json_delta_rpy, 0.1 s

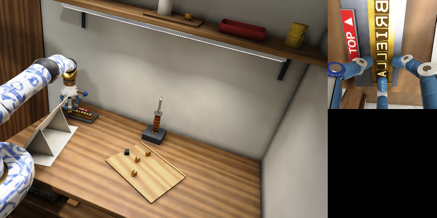R 614 314 43, 0 0 -100, -99 13 0, 34, tips 0 -25 147, 22 12 147, -22 12 147. Base. Camera -107 -688 801, 75 43 -50, 57 -80 17

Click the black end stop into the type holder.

{"arm": {"position": {"x": 0.3, "y": -1.5, "z": 4.1}, "rotation": {"roll": 0.0, "pitch": 0.0, "yaw": -0.4}, "grip": 0.17, "thumb": {"thumb_x": 0.0, "thumb_y": 1.0, "thumb_z": -0.5}, "index": {"index_x": -1.2, "index_y": -0.6, "index_z": -0.6}, "middle": {"middle_x": 1.0, "middle_y": -0.5, "middle_z": -0.5}}}
